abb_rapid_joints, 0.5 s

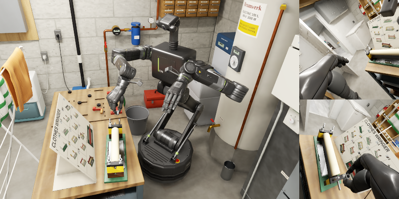R joints 106 -2 -90 59 68 -75 60, 625 86 193, 0 0 -100, 100 7 0, 3, tips 15 33 124, 16 58 125, 7 45 63, -10 43 56, -22 42 51. L joints 94 72 -62 124 54 -84 59, 495 331 272, 34 7 -94, -92 -18 -34, 96, tips 15 12 123, 21 -106 124, 4 -106 125, -13 -107 122, -28 -104 102. Torso joints 242. Base. Camera 1239 829 881, -64 -54 -54, -66 75 3
T_ROB_R: MoveAbsJ [105.7,-1.9,-90.2,58.7,67.6,-75.3,60.1], vmax, fine, tool0;
T_ROB_R: g_MoveTo 3.3;
T_ROB_R: Set_thumb [15.5,33.5,124.2];
T_ROB_R: Set_index [15.8,58.1,125.4];
T_ROB_R: Set_middle [6.6,45.4,62.7];
T_ROB_R: Set_ring [-10.4,43.0,55.7];
T_ROB_R: Set_little [-22.1,41.7,50.8];
T_ROB_L: MoveAbsJ [93.6,72.0,-62.5,124.4,54.2,-83.6,59.0], vmax, fine, tool0;
T_ROB_L: g_MoveTo 96.0;
T_ROB_L: Set_thumb [15.1,12.0,123.1];
T_ROB_L: Set_index [21.1,-105.7,124.2];
T_ROB_L: Set_middle [4.0,-106.2,125.3];
T_ROB_L: Set_ring [-12.5,-106.9,121.5];
T_ROB_L: Set_little [-28.1,-104.4,102.2];
Set_torso [241.5];
Set_base [0.0,0.0,0.0];

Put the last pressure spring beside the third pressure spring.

T_ROB_R: MoveAbsJ [104.6,-3.5,-90.6,57.7,66.6,-74.6,61.0], vmax, fine, tool0;
T_ROB_R: g_MoveTo 0.0;
T_ROB_R: Set_thumb [16.1,42.3,121.2];
T_ROB_R: Set_index [17.3,50.1,122.8];
T_ROB_R: Set_ring [-10.2,42.4,55.8];
T_ROB_R: Set_little [-21.7,41.7,50.7];
Set_base [0.1,0.1,0.0];
